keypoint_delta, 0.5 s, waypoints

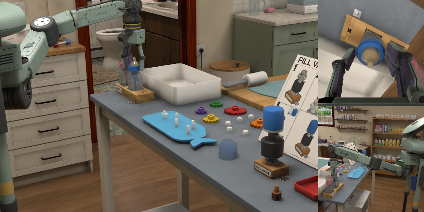R -116 505 2115, -1 100 0, -80 0 60, 65. Base. Camera 642, -1 31 95, 100 3 0

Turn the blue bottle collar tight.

R500500501509500586491500411 B500500500
